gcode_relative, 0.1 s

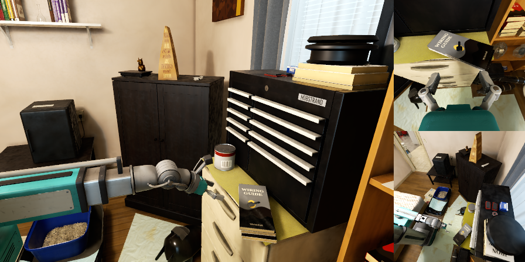R 32 -725 130, 0 -86 -51, -100 0 0, 70. Camera -549 -442 583, 88 -32 -35, -34 -94 0

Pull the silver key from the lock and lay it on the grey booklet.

M2
